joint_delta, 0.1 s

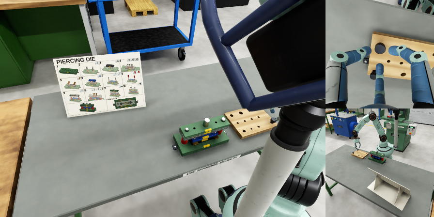R joints 50 12 116 13 45 -129, 255 -313 89, 1 0 -100, 33 94 1, 39, tips 0 -27 146, 24 14 147, -24 14 147. Torso joints 175. Base. Camera -116 460 759, 64 -25 -73, -34 -94 3

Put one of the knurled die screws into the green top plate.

R498502506499486502501t500501500i500499499m500500500
